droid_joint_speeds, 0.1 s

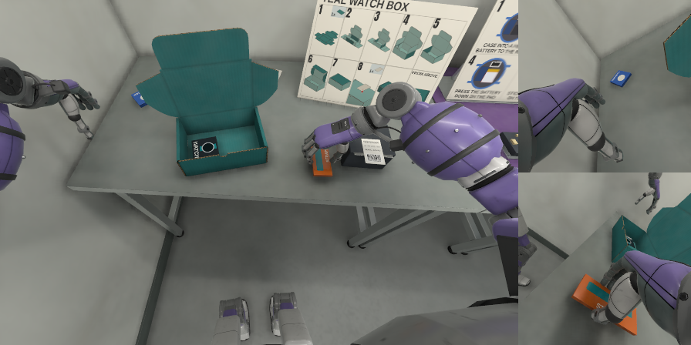R joints 37 49 -30 96 86 -73 -63, 409 -209 895, 0 3 -100, 14 99 3, 45, tips 15 14 124, 21 73 125, 4 74 126, -12 70 121. L joints 39 44 -9 96 36 -78 19, 529 378 989, 0 0 -100, -99 -16 0, 88, tips 15 4 124, 21 -98 125, 4 -98 125, -12 -98 122. Torso joints 511. Base. Head -6 60. Camera 102 -7 1389, 50 -5 -87, -10 -99 0

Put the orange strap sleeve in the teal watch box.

[0.18, 0.04, 0.00, 0.16, 0.08, -0.24, 0.10, 0.69, 0.000, 0.000, 0.000, 0.000, 0.000, 0.000, 0.000, 0.000, 0.000, 0.000, 0.000, 0.000, 0.00, 0.00, 0.00, 0.00, 0.00, 0.00, 0.00, 0.09, 0.000, 0.000, 0.000, 0.000, 0.000, 0.000, 0.000, 0.000, 0.000, 0.000, 0.000, 0.000, 0.000, 0.000, 0.000, 0.00, 0.00, 0.00]
